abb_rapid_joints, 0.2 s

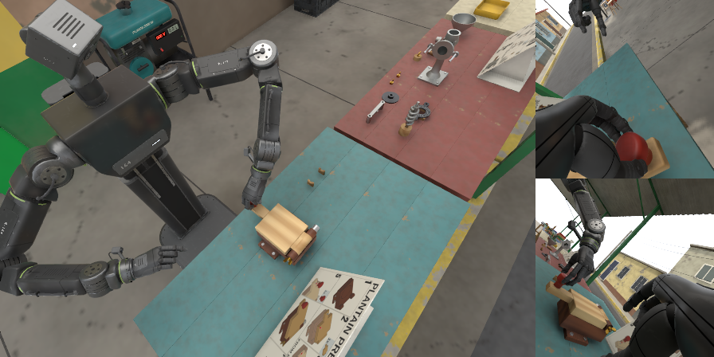R joints 7 65 -25 124 120 -24 -62, 430 -136 175, 31 59 -74, 35 66 67, 37, tips 13 5 105, 13 73 106, 5 37 62, -8 34 56, -18 33 50. L joints 102 55 -123 112 114 -35 -44, 447 152 115, 0 1 -100, -16 99 1, 26, tips 16 -20 104, 19 -60 105, 4 -59 105, -9 -36 47, -18 -35 43. Torso joints 778. Base. Camera 833 -83 923, -42 34 -84, 74 67 -9
T_ROB_R: MoveAbsJ [7.3,65.0,-25.2,124.4,119.9,-23.8,-61.5], vmax, fine, tool0;
T_ROB_R: g_MoveTo 37.3;
T_ROB_R: Set_thumb [12.9,5.0,104.5];
T_ROB_R: Set_index [12.8,73.1,105.5];
T_ROB_R: Set_middle [5.4,36.7,62.2];
T_ROB_R: Set_ring [-8.4,33.9,55.7];
T_ROB_R: Set_little [-18.2,32.8,50.1];
T_ROB_L: MoveAbsJ [101.7,55.5,-122.9,111.6,114.4,-35.1,-43.6], vmax, fine, tool0;
T_ROB_L: g_MoveTo 26.5;
T_ROB_L: Set_thumb [15.7,-20.3,104.2];
T_ROB_L: Set_index [18.6,-60.1,104.9];
T_ROB_L: Set_middle [4.2,-58.5,104.7];
T_ROB_L: Set_ring [-8.8,-35.7,47.3];
T_ROB_L: Set_little [-18.3,-35.2,43.2];
Set_torso [778.5];
Set_base [0.0,0.0,0.0];

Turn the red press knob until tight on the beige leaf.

T_ROB_R: g_MoveTo 37.0;
T_ROB_R: Set_thumb [12.8,5.8,104.5];
T_ROB_R: Set_index [12.8,73.3,105.5];
T_ROB_R: Set_middle [5.4,36.7,62.3];
T_ROB_R: Set_ring [-8.5,34.0,55.7];
T_ROB_R: Set_little [-18.1,32.9,50.1];
T_ROB_L: MoveAbsJ [96.5,53.3,-116.2,105.5,123.3,-46.5,-64.0], vmax, fine, tool0;
T_ROB_L: g_MoveTo 11.7;
T_ROB_L: Set_thumb [10.8,-47.3,94.2];
T_ROB_L: Set_index [17.6,-44.3,100.1];
T_ROB_L: Set_middle [4.2,-46.4,100.3];
T_ROB_L: Set_ring [-9.0,-36.0,47.2];
T_ROB_L: Set_little [-18.0,-35.2,43.2];
Set_base [0.1,0.1,0.0];
